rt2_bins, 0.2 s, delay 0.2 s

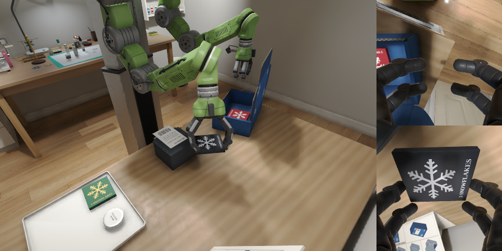R 485 -352 125, 18 -30 -94, 85 53 -1, 86, tips 18 -53 146, 18 49 146, -18 42 146, -18 -41 145. L 435 180 123, 1 0 -100, 3 100 0, 33, tips 19 24 130, 18 -24 130, -18 -24 130, -18 24 130. Base. Camera 666 -798 554, -40 70 -59, 89 46 -6

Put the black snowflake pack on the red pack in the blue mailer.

0 126 166 128 128 127 157 113 128 128 128 128 128 128 128 128 128 128 128 128 128 128 128 128 128 128 189 128 128 128 128 128 128 128 128 128 128 128 128 128 128 128
